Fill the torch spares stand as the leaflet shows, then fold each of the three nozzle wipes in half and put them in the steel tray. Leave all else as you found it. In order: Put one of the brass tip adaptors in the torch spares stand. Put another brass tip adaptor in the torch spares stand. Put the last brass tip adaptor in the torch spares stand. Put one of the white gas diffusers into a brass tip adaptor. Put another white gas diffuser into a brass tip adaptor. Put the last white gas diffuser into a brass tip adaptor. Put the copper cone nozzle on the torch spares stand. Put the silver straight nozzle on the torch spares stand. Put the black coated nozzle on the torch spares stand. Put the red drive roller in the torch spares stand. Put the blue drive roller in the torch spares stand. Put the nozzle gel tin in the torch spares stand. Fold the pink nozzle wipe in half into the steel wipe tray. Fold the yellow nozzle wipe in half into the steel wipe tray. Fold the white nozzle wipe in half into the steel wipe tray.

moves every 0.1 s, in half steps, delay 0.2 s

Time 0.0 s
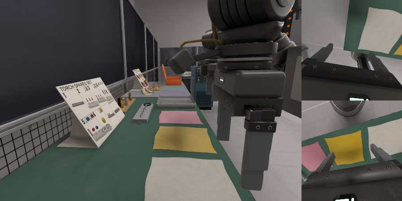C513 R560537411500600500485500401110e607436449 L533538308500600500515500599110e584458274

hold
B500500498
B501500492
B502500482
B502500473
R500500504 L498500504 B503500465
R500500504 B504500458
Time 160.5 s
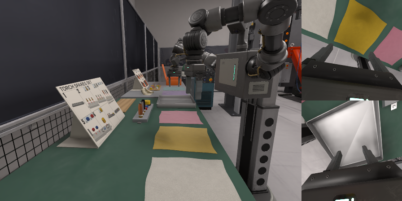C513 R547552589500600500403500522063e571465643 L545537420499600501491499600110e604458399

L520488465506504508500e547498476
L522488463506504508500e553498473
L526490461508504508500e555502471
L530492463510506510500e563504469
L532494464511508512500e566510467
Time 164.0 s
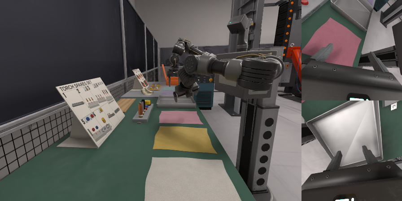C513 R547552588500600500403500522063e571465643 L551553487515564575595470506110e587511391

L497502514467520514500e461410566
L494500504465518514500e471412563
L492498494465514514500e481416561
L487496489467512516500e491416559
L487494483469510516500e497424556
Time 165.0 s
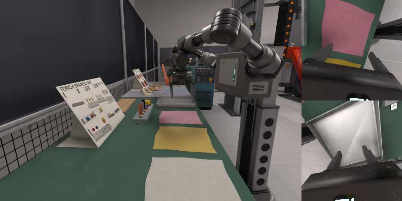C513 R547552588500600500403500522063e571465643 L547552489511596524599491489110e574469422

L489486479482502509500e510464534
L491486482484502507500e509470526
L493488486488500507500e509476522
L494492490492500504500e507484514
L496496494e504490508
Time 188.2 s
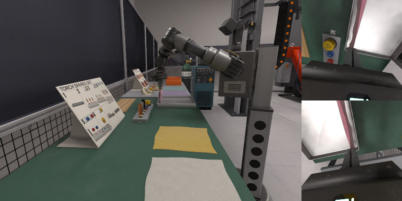C513 R523555622500600500401500511002e586472627 L517555573499600500599501489003e533468514

hold
hold
hold
hold
R502506498 L500506498500498498500
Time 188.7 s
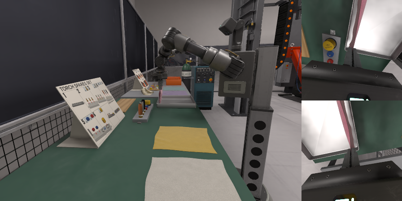C513 R523555622500600500401500511002e586472627 L517555573499600500599500489003e533468514

R502514498500500502500 L500514498
R504520498 L502522498500500500500
R506524500500500502500 L506524500500500504500
R510522500500500504500 L512522499500500506500
R514516497500500508500 L514516497500500506500
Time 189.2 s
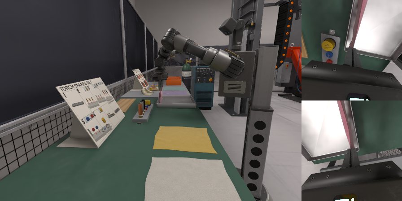C513 R523557621499600500401499511002e586473629 L518557572500600500599500489003e532469514

R520512497500500508500 L520512497502500508500
R524510497500500510500 L524510497502500510500
R524510497500500510500 L524510497500500510500
R522510497500500510500 L522512497500500508500
R522512497500500508500 L522514497500500508500
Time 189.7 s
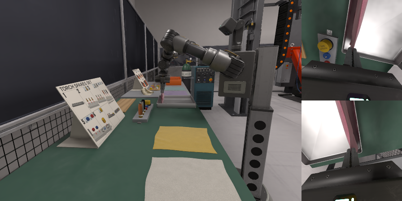C513 R527562621493600501401493511002e590473638 L522562572493600501599507489003e531471513

R522514497500500506500 L522514497500500506500
R522516497500500506500 L522516497500500506500
R520516497500500506500 L520516497500500506500
R516514497500500506500 L516514497500500506500
R512510497500500504500 L512510499500500504500e504496508
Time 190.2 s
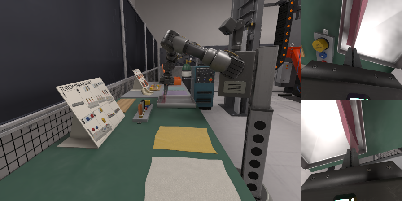C513 R533566620486599501402486511002e594474646 L527565571487599501599514489003e532471515

hold
R502502500
L500500498
hold
hold
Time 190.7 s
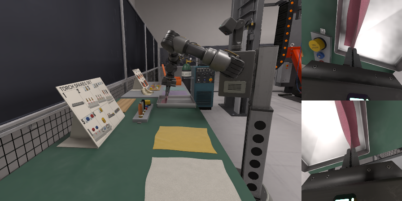C513 R535568620483599501402483511002e596474648 L530568571484599502598516489003e532471516

hold
hold
hold
R504502500502500502500 L504504500500500504500
R508508500502500504500 L508508498
R514512499502500506500 L514512497502500506500
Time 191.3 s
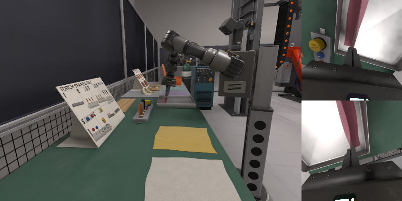C513 R535568620483599502402483511002e596474648 L530568571484599502598517489003e532471516

R518516499500500506500 L518516499502500508500
R520520497500500508500 L522520499500500508500
R522522499500500508500 L524522497500500508500
R524522497500500510500 L524522497500500510500
R524522497500500510500 L524524497500500510500
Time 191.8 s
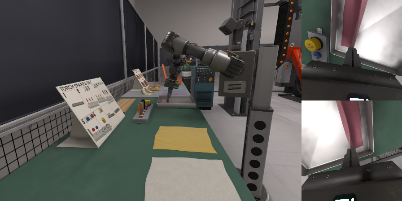C513 R540572619477597503403477511002e598476652 L534572571478597503597523489003e533473519

R524522497502500510500 L524522497500500510500
R524522497502500508500 L524522497500500510500
R524522497500500508500 L524522497500500510500
R524522497500500510500 L524522497500500510500
R526522497500500510500 L526522497502500510500
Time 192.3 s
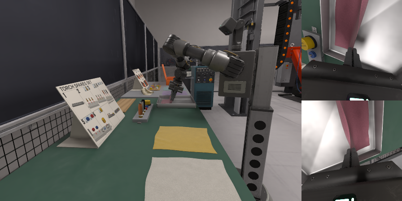C513 R546578619469595504406469510002e600479656 L540578570469595503594532490003e536476526

R526522497500500510500 L526522497502500508500
R524518499500500508500 L524516497500500508500
R524514497502500506500 L522514497500500506500
R520510497502500504500 L518510497500500506500
R514506497500500504500 L514508497500500504500
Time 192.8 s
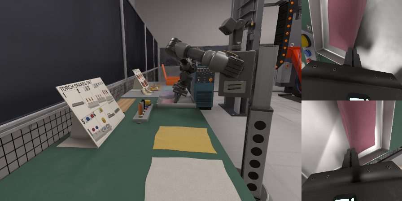C513 R552583618461592504408461510002e602484660 L547583569461592504592539490003e540479535

R506504500 Le513498511
hold
R500500500
hold
R500498500500500500520 L500500500500500500520
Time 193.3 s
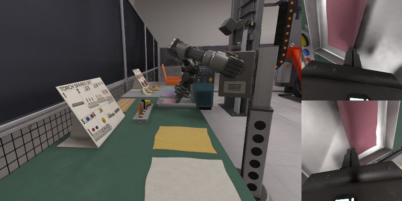C513 R555585618459591504409459510002e602486661 L549585569459591504591541490003e543480539

hold
R500500500
hold
hold
hold
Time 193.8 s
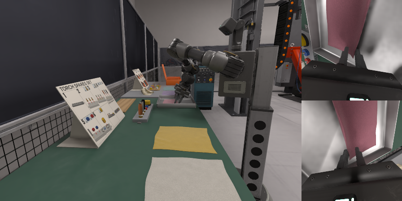C513 R555585618459591504409459510022e602485661 L549585569459591504591541490023e543480539

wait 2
R506494500 L506494498
R510488498 L510488498
R514480497502500498500 L514480497
R518476497 L518474497500500498500
R518468497500500496500 L518468497500500494500
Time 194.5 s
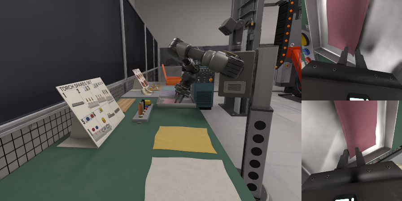C513 R556583618460591505409459510022e603484662 L550583569459591504591541490023e544479539

R516464497498500492500 L514464497500500492500
R510460498497500486500e514454489 L512458499499500486500
R508456498499500480500e511452483 L508456498497500480500
R504452498499500476500e511456483 L504452498497500476500
R502450498497500472500e509460484 L502452498497500472500
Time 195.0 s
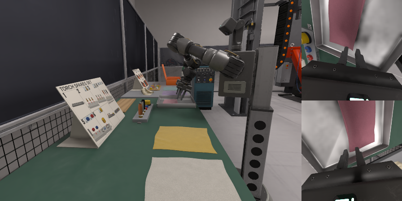C513 R560574617467594504406466510022e606476660 L554574569467594504594534490023e543472534

R498450500497500474500 L500450500497500474500
R496450500497500476500 L498452502497500476500
R496456500497500480500 L496456502497500480500
R496460500497500484500 L494462500499500484500
R496468500499500486500 L496468500499500486500
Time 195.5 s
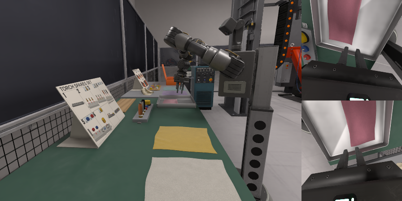C513 R560561617489599502401488511022e608466655 L554561568488599501599512489023e537466519

R494474500499500488500 L496472500497500488500
R496480500500500492500 L496480500498500492500
R498486502500500494500 L496486500500500494500
R500492502
hold
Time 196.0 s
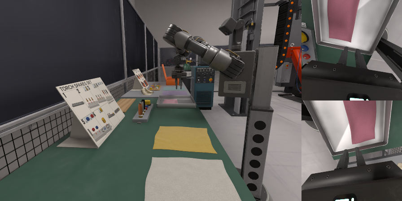C513 R559554617499600501401499511022e607461651 L553554568499600500599501489023e535463513

hold
hold
B500500502
R500500498 B501500508
B501500516
R498500498 B502500526
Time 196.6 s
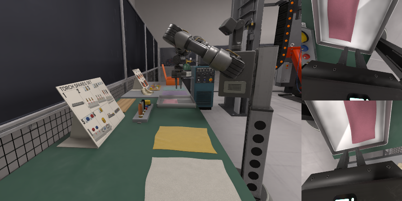C513 R558553617500600501401500511022e607461650 L553553568500600500599500489023e535463512

B503500534
R498500498 B504500543
R498500498 L500500498 B504500551
B505500557
B505500562
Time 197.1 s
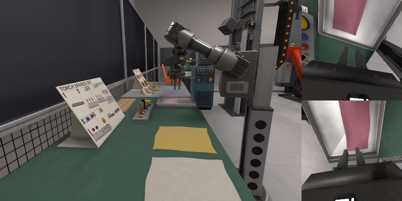C513 R547553605500600500400500499022e593461645 L548553556500600500600500501023e536463500

L500498498 B506500570
R500500496 B506500573
B506500577
B506501581
B507501582
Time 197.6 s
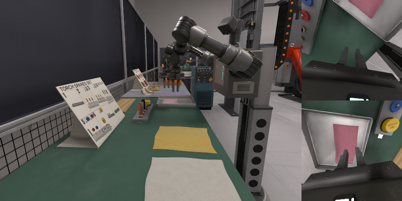C513 R529553577500600500403500474022e565461628 L542553530500600500597500526023e544463474

B507501583
L500500500 B507501584
B507501582
B507501582
B506501578
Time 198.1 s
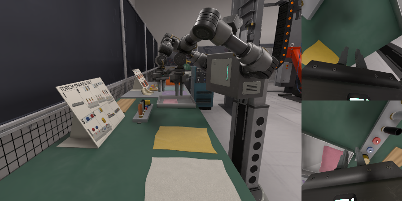C513 R517553538500600500416500446022e536461598 L544553497500600500584500554023e563463444

B506501574
B506500569
R500498502 B506500563
B505500559
B504500552
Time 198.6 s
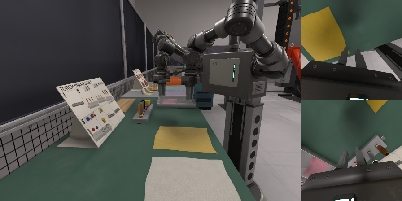C513 R517553501500600500434500425022e519461562 L554553469500600500566500575023e588463423

R500500502 B503500545
B503500537
B502500528
L498500504 B502500519
B501500510
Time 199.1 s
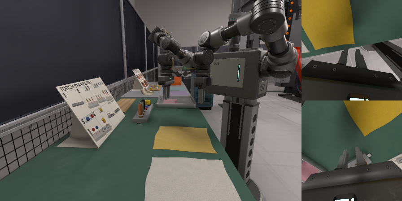C513 R522553479499600500448500415022e513461538 L565553453500600500552500585023e607463414

R500500504 L498500502
hold
hold
hold
hold
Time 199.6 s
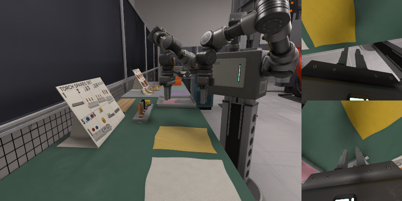C513 R523553476499600500450500413022e512461533 L566553451500600500550500587023e610463412

R497508488500498500534 L498508494500498500534
R495516476500494498500 L497516486500494500500
R490526462500490498500 L497526476500490500500
R488534449500488500500 L494534468500488500500
R483542437500486502500 L494544460500484500500
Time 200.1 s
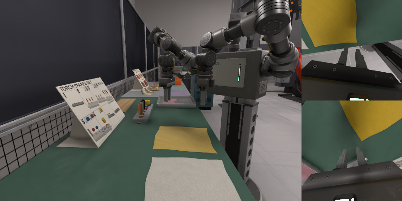C513 R523555473500600500453500412033e512462531 L565555450500600500548500588031e610465412

R481550429500482500500 L494550454500482500500
R480552425498480500500 L494552452500482500500
R480552423498482500500 L492550454500482500500
R480552423498482502500 L492552454500480500500
R482552425498482502500 L490550456500480500500e501532482
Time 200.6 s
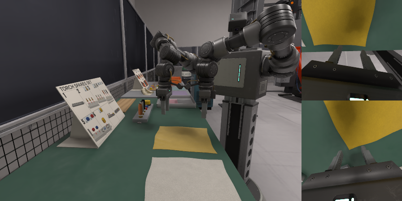C513 R518567455501600500466501406056e516472515 L564568438500600500534500594057e610474405

R483546433498482502500 L492546460498484500500
R485538443500486500500 L492538466498486500500
R490528456500490500500 L495528474500490502500
R494520468498492502500 L497520482500492502500
R497510484 L498510492
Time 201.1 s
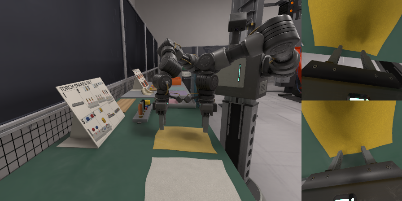C513 R514579438501600501480501402056e526485497 L562580428501600500519500598057e609483401

hold
hold
hold
R500506498 L502506500
R500514498 L502512500
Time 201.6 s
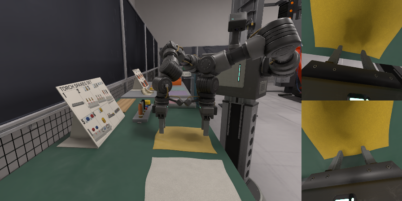C513 R513581435500600500483500401056e529489493 L561582427500600500517500599057e610485400

R498522500500500498500 L502520502
R498524500 L500522502
R498522500 L500520502500500498500
R500516498 L500516500
R500510500
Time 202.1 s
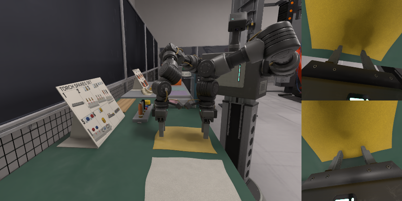C513 R513586434501600500483500401056e529492493 L561586427500600500517500599057e609488399

hold
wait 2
R500502500 L500502500
R500504500 L500504500
R500506500 L502506500
R500506500 L500506502
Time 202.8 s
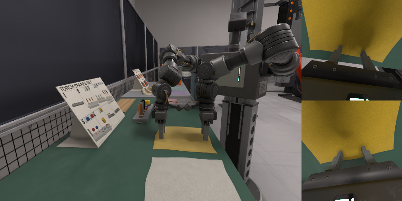C513 R513588434500600500483500401056e529494493 L561587427500600500517500599057e608489400

R500506500 L500506502
R500506500 L500504500
L500506500
L500506500
L500506500
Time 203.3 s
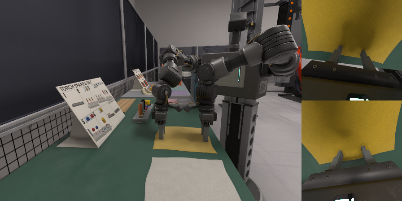C513 R513589434500600500483500401056e529495492 L561589427500600500517500599057e608491400

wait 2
R500508500500498500497 L500506498500500500497
hold
R500506500
R500506500500500498497 L500506500500500500497
R500506500500500498497
L500506498500500500497
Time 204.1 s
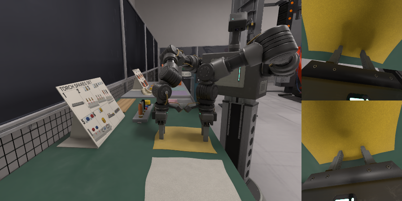C513 R513589434500600500484500401054e529495492 L561589427500600500517500599055e608491400

R500508498500500500497
L500506498500500500497
R500506500500500500497
L500506498500500500497
R500506498500500500497
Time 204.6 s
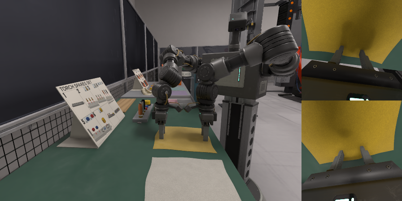C513 R513589434500600500483500401050e529495492 L561589427500600500517500599049e608491399

L500506498500500500497
R500508498500500498497
L500506498500500500497
R500506500500500500497
L500506498500500498497
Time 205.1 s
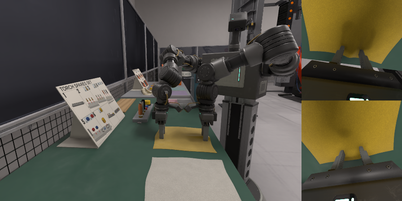C513 R513589434500600500483500401045e529495492 L561589427500600500517500599045e608491399

R500506498500500500497
R500508498 L500506498500500500497
R500508498500500498497
R500506498 L500506498500500500497
R500506500500500500497
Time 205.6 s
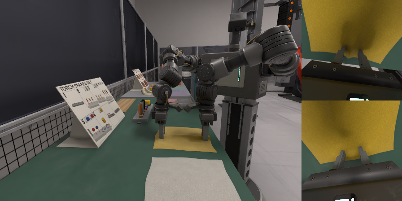C513 R513589434500600500483500401041e529495492 L561589427500600500517500599040e608491399

R500508500 L500508500500500500497
R500508500500500500497
R500506500 L500506498500500500497
R500506498500500498497 L500506498
L500506498500500500497
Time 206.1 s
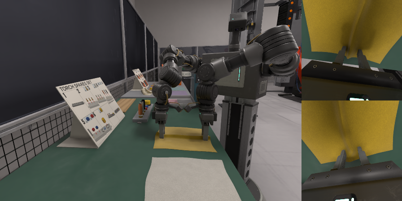C513 R513589434500600500483500401036e529495492 L561589427500600500517500599035e608491399

R500508498500500500497
L500506498500500500497
R500508500500498500497
L500506498500500498497
R500506498500500498497
